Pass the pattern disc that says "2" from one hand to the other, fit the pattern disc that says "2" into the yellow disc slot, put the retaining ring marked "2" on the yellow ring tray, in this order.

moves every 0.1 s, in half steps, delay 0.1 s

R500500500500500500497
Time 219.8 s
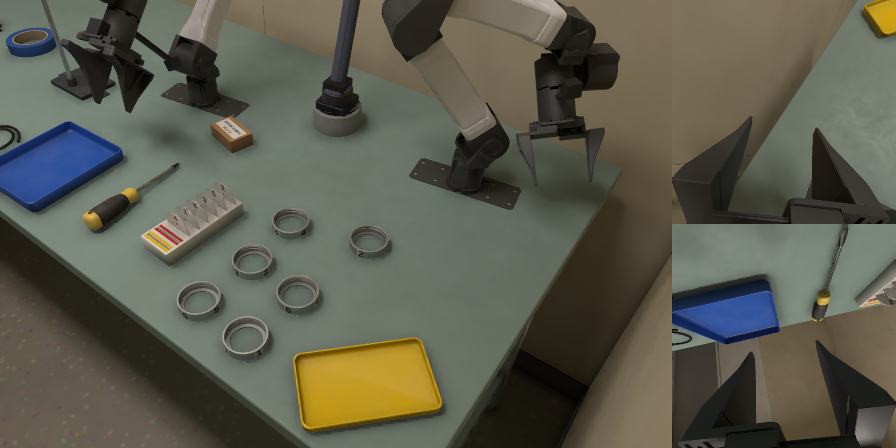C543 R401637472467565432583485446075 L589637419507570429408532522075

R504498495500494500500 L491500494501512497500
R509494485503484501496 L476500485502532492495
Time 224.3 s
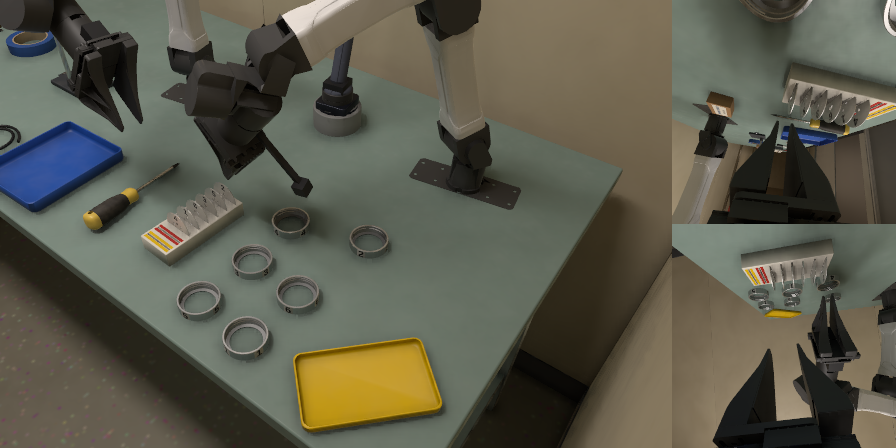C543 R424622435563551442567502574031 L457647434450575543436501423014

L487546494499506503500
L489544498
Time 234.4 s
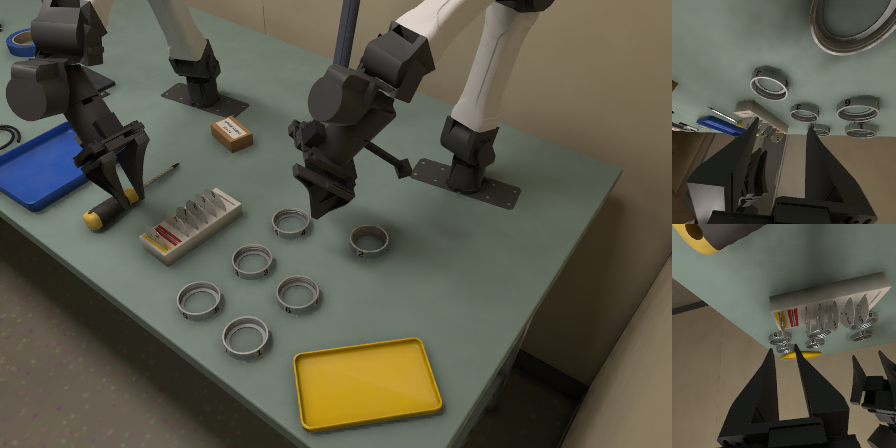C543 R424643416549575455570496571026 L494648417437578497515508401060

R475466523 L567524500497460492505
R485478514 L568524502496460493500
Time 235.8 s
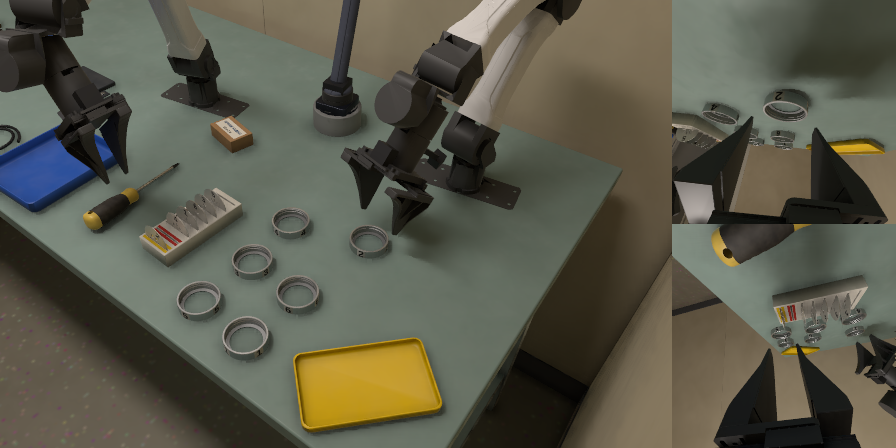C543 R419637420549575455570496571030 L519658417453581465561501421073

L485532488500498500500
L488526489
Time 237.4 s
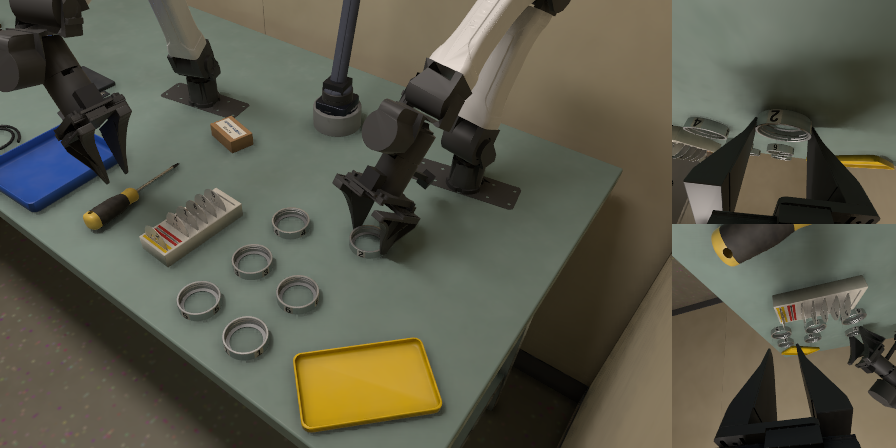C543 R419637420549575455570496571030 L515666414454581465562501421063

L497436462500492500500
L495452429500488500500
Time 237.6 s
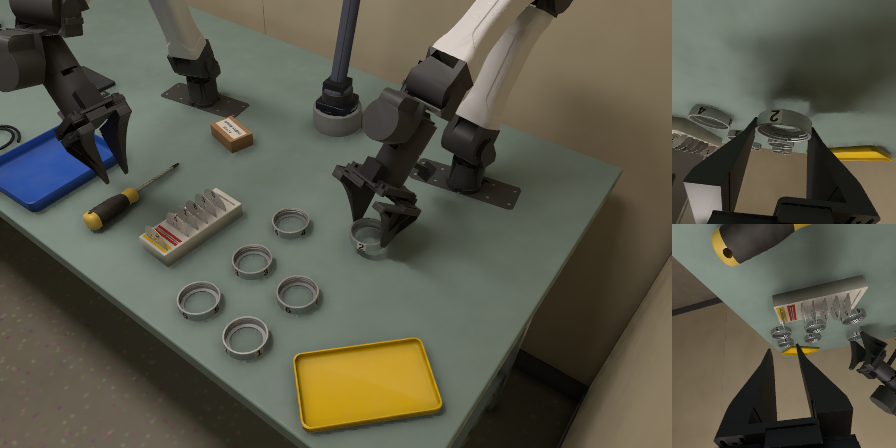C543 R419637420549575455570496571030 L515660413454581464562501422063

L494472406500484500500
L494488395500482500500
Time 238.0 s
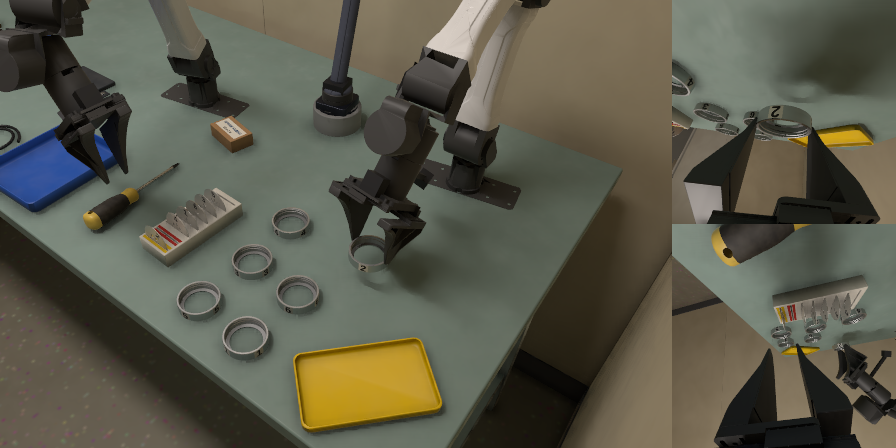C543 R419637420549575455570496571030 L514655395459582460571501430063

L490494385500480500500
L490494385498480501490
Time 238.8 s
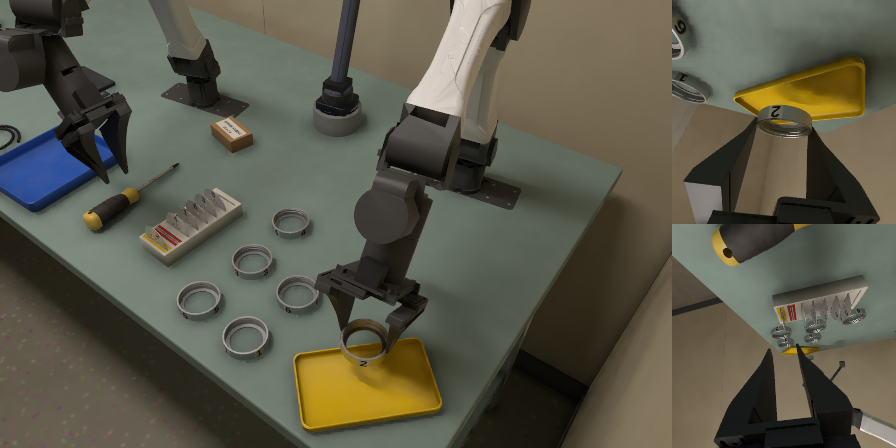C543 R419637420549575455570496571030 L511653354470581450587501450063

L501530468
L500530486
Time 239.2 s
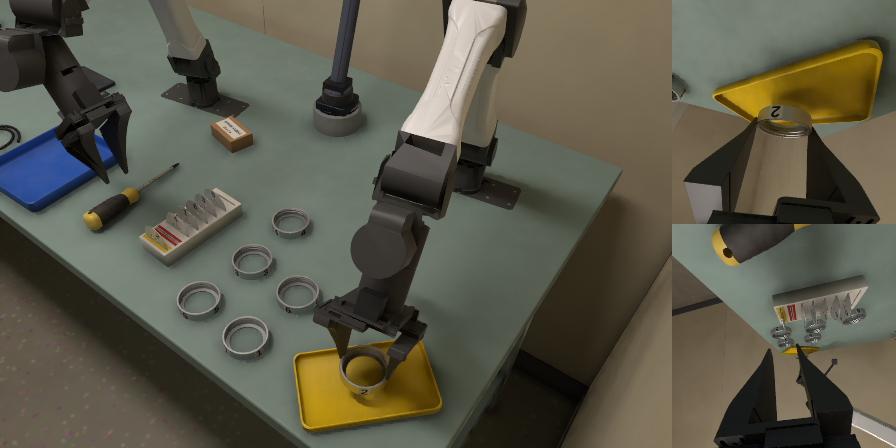C543 R419637420549575455570496571030 L511658349473582450588501453063

hold
hold
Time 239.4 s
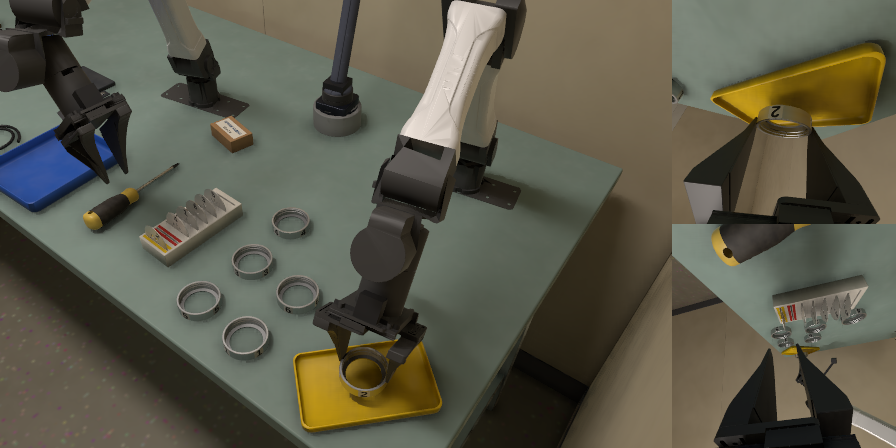C543 R419637420549575455570496571030 L511659349473582450588501453063

L501512497
L501520497
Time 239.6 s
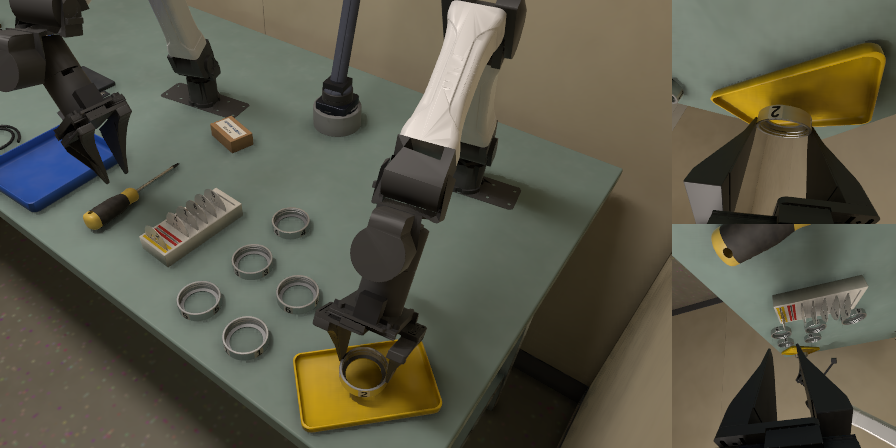C543 R419637420549575455570496571030 L511659349473582450588501453063

L501522497
R501496502 L500520496
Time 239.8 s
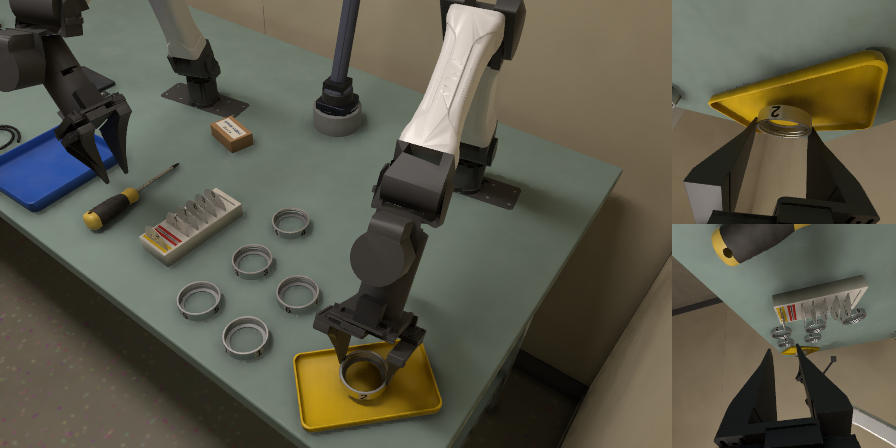C543 R419637420549575455570496571030 L511661349473582450588501453063

L498516497
L501512497498498501512
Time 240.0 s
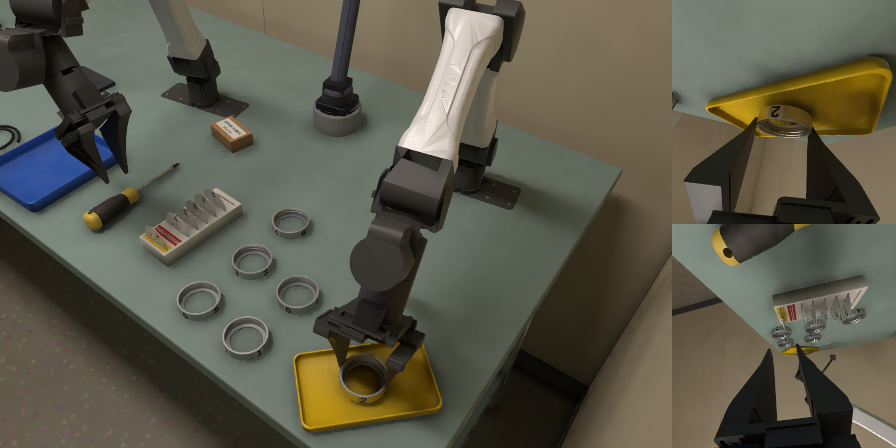C543 R419637420549575455570496571030 L511663349473582450588501453063

L501508497
hold
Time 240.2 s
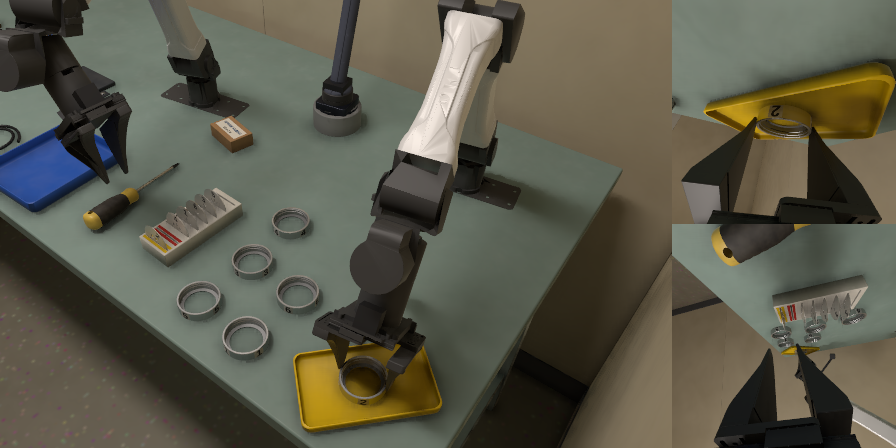C543 R419637420549575455570496571030 L511664349472582450588501453074

L501502497
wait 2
L506472506
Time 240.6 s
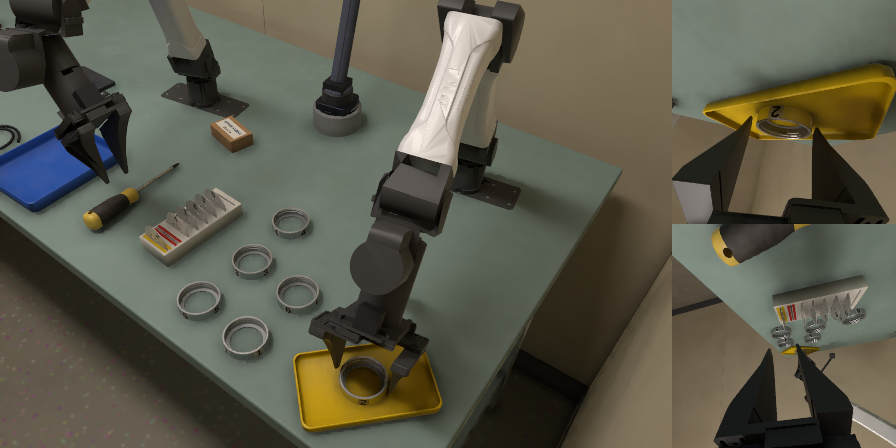C543 R419637420549575455570496571030 L511664349472582449588501453075

L510442512
L515422524
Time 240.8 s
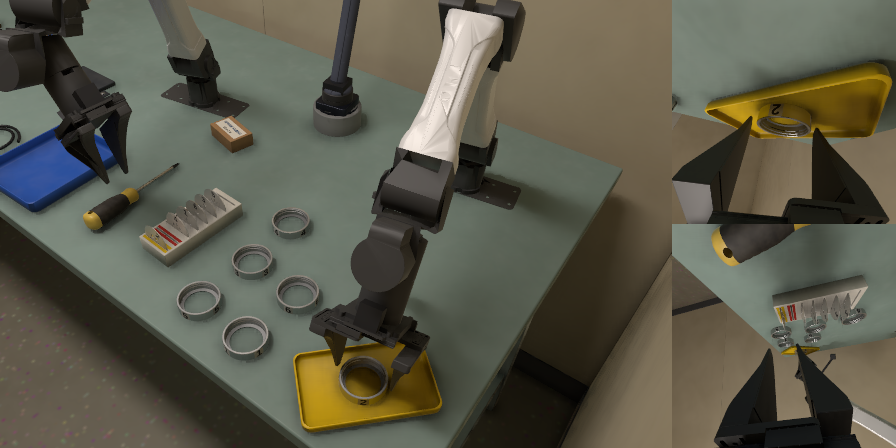C543 R419637420549575455570496571030 L512661350472582449589501454075

L518420531
L520428535
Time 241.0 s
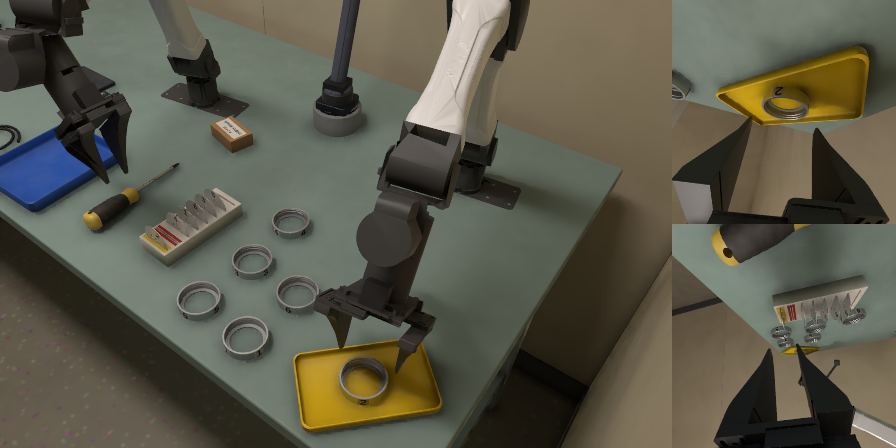C543 R419637420549575455570496571030 L513654352472581449589501454075

L518436531
L516448528
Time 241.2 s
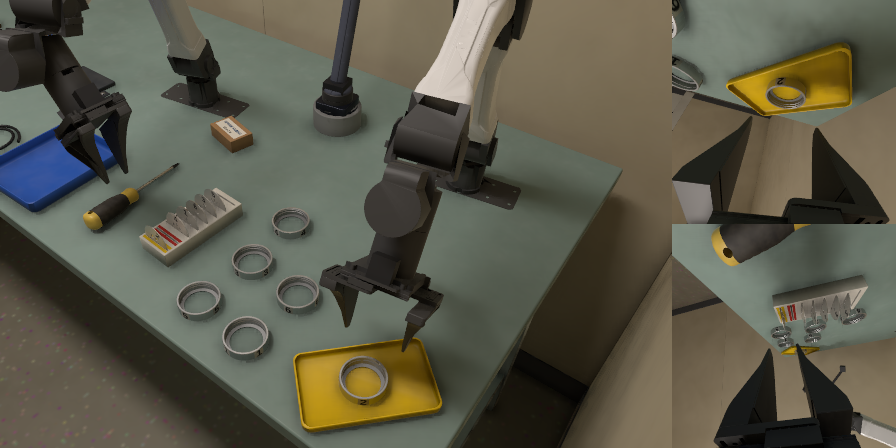C543 R419637420549575455570496571030 L515647355472581449589501454075

L511460521
L509476513
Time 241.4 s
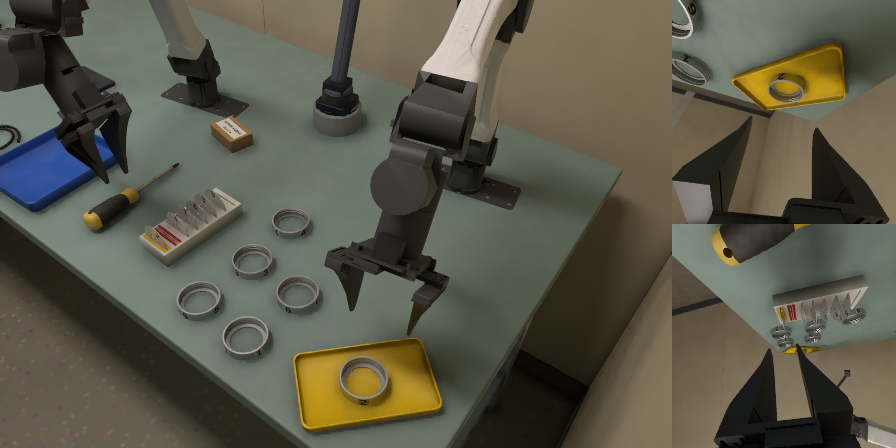C543 R419637420549575455570496571030 L516643357473581449589501454075

hold
hold
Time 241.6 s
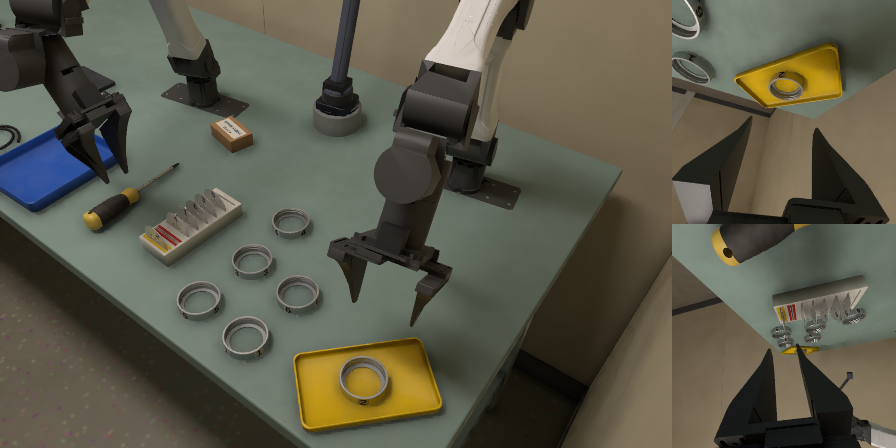C543 R419637420549575455570496571030 L516641358473582449589501454075

L501496502
hold
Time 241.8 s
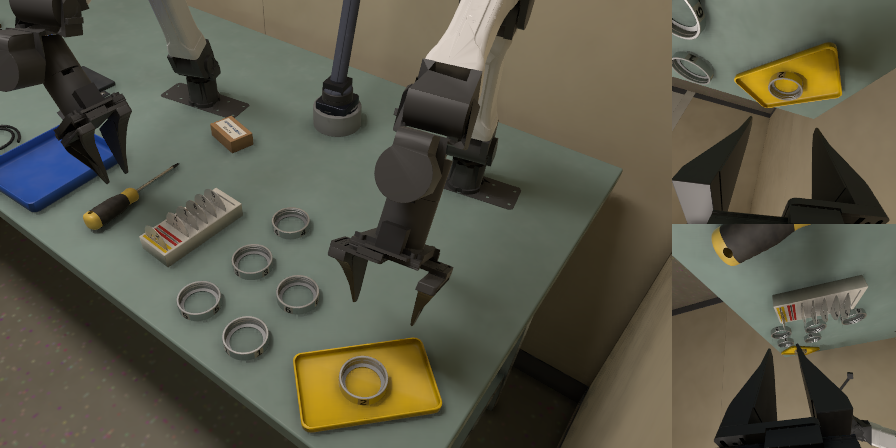C543 R419637420549575455570496571030 L516641359473582449589501454075

hold
hold
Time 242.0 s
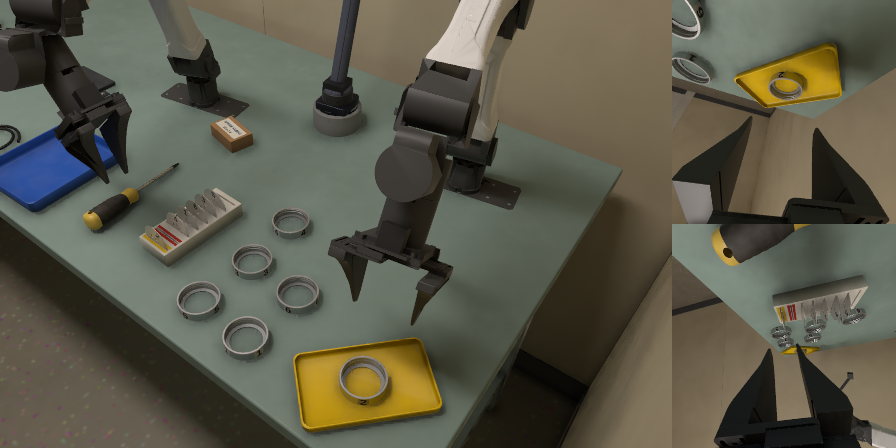C543 R419637420549575455570496571030 L516641359473582449589501454075

hold
hold
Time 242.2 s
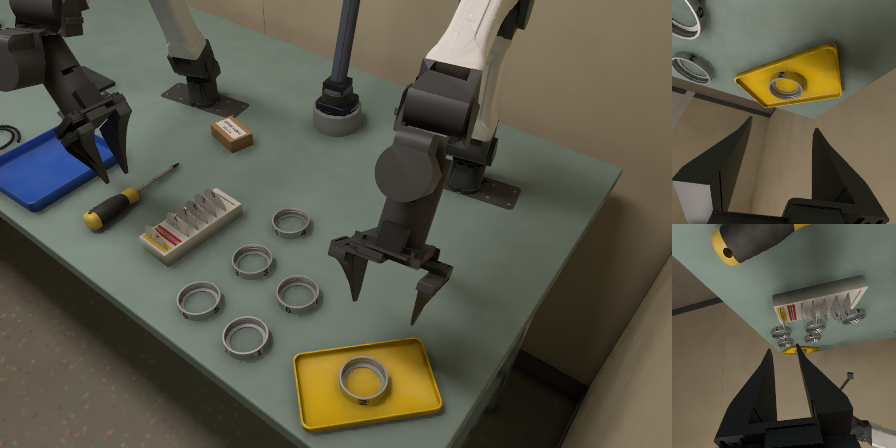C543 R419637420549575455570496571030 L516641359473582449589501454075

hold
hold
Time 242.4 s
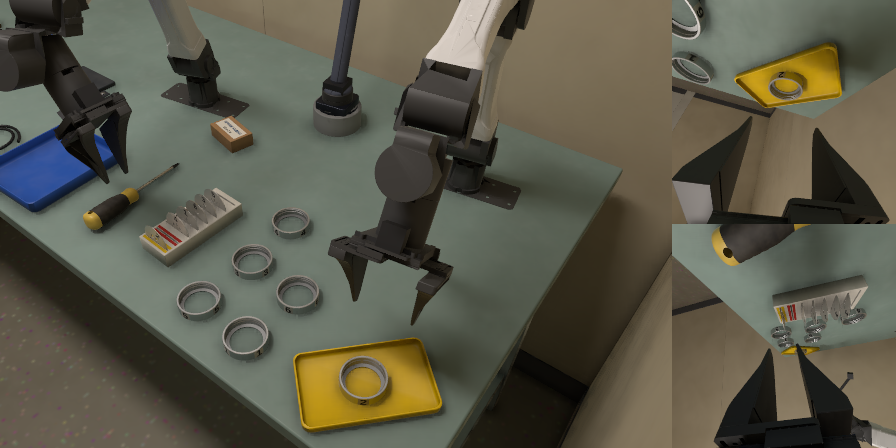C543 R419637420549575455570496571030 L516641359473582449589501454075

done
